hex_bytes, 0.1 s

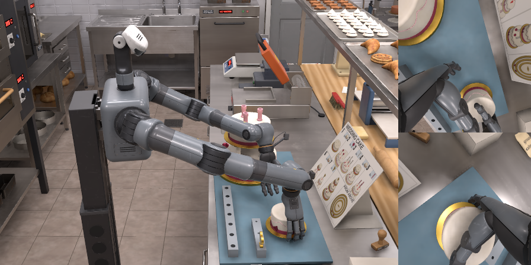R 332 1074 1406, -10 83 55, 17 56 -81, 96, tips 17 -37 106, 32 130 107, 6 134 106, -21 131 104. L 306 1003 1533, 28 40 -87, 11 -92 -38, 96, tips 17 37 106, 32 -130 106, 6 -131 107, -20 -130 104. Base. Camera 1138, -1 45 89, 100 2 0

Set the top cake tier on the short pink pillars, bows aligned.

7FC78985F80D8298240008008008008008008008007F38098008008008008008008008008000008008008008008008008008008008008008007FF800803
